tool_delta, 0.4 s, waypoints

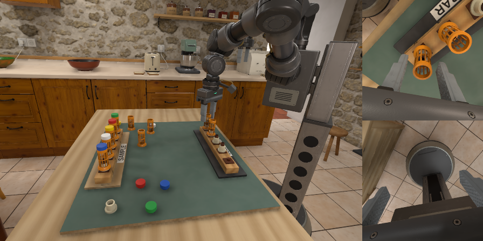R 362 78 1147, 0 100 0, 58 0 82, 110. L 122 279 722, 0 100 0, -71 0 -71, 45. Base. Camera 1222, 2 38 92, 100 -5 0

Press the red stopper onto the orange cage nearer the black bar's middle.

R500500500 L501504480500500500500 B500500500
